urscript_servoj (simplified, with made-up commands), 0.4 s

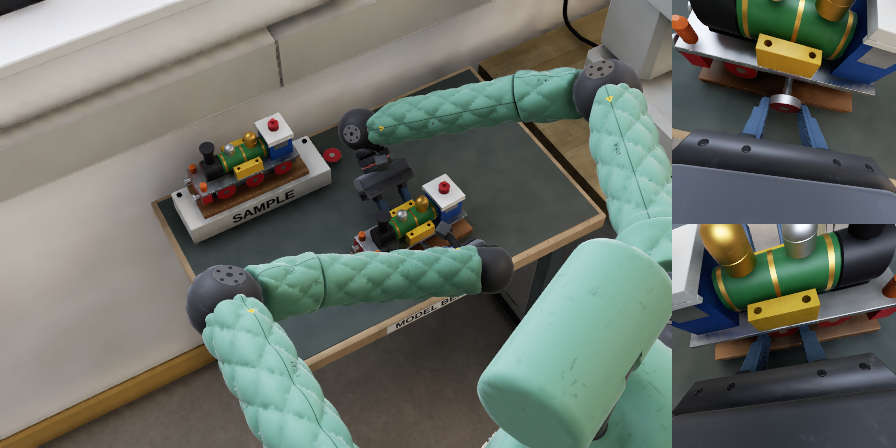R joints 77 48 -104 82 -61 102 -137, 685 -362 37, -76 14 -63, 18 98 0, 40. L joints 79 -9 -115 101 30 -86 -65, 574 -343 39, 70 -13 -71, -18 -98 0, 39. Torso joints 801. Base. Camera -73 438 1552, 45 -37 -81, -67 -74 -4
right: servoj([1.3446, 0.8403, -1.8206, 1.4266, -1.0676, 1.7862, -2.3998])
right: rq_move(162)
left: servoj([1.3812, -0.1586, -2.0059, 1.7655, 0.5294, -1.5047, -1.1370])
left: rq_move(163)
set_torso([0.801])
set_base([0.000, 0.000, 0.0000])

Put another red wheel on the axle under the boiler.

right: rq_move(185)
left: servoj([1.3847, -0.1564, -2.0025, 1.7484, 0.5343, -1.4858, -1.1529])
left: rq_move(187)
set_base([0.000, 0.000, 0.0001])
